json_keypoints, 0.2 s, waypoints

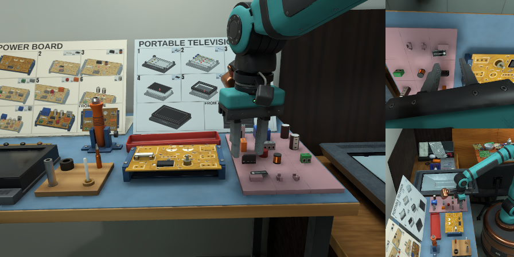R 564 124 56, 6 2 -100, -12 99 1, 40. Camera 59 294 283, 94 -12 -33, -13 -99 -2
{"arm": {"points": [557.1, 122.1, 176.1, 567.9, 94.7, 56.0, 560.5, 154.0, 56.7]}}

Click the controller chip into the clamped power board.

{"arm": {"points": [556.4, 101.9, 155.1, 556.6, 72.0, 35.1, 557.4, 131.7, 35.0]}}
